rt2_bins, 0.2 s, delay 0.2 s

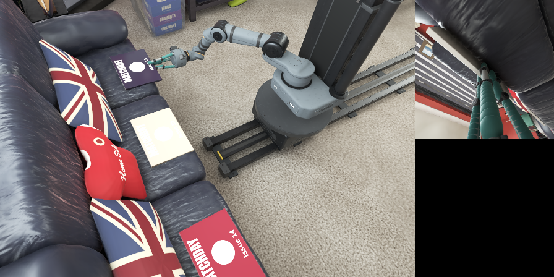R 654 -492 399, 99 1 11, 11 0 -99, 20. Base. Camera 924 666 1443, -26 -48 -84, -88 47 1

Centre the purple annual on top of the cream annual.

0 128 144 146 128 128 128 254 128 128 128
